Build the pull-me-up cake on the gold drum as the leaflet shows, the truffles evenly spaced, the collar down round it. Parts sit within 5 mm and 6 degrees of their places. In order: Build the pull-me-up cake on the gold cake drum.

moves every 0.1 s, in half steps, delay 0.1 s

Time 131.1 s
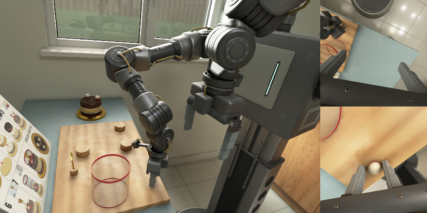C526 R514649387500600500515500599037e473549419 L537568344500600500553500415110e574456312

hold
R500500500500500500497
hold
R500500500500500500497
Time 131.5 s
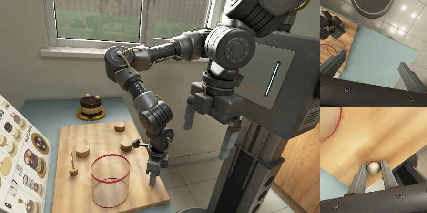C526 R514649387500600500515500599030e473548419 L537568344500600500553500415110e574456312

hold
R500500500500500500497
hold
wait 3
R502472500
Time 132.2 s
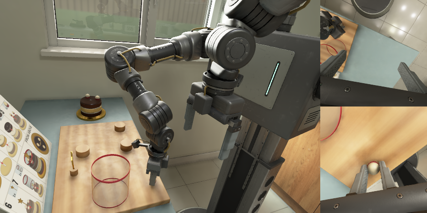C526 R514649387500600500515500599025e473548419 L537568344500600500553500415110e574456312

R499444504500502500500
R485422515500508500500
R468424534500514500500
R446444556500524500500e460444576
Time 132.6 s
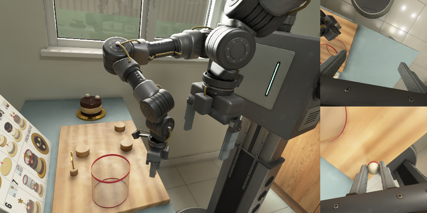C526 R512638389500600500518500598025e471542420 L537568343500600500553500415110e574456312

R428470573500532500500e459458600
R418486581500536498500e463472619
R416490581500536500500e470482625
R416492583502536500500
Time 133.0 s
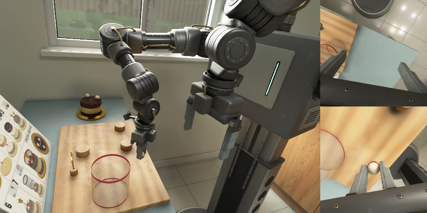C526 R496631405500600499542501591025e462532446 L537568344500600500553500415110e574456312

R418492581502536500500
R418490581500536500500
R418490583500536500500
R417492585500536500500e512482611
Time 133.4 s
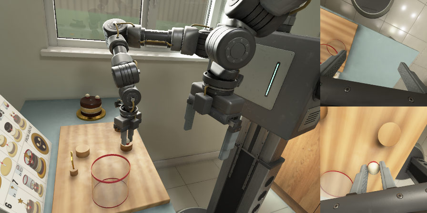C526 R479629421500600500563500577025e461529471 L537568343500600500553500415110e574456312

R419492586500536500500e518482604
R421490586500536500500e521486596
R423490586502538500500e523490588
R423490588502538502500e526492581
